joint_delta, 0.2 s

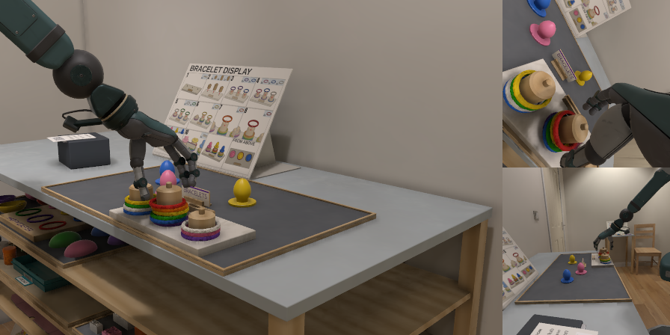R joints -19 -2 138 0 -29, 472 141 889, 26 -21 -94, 74 67 5, 78, tips 16 0 124, 24 93 126, 6 93 125. Torso joints 489. Base. Camera 551 -781 1135, 7 97 -23, 100 -7 0

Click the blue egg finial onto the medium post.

R499530511459501497t499502500i500499499m500500500 B500500500
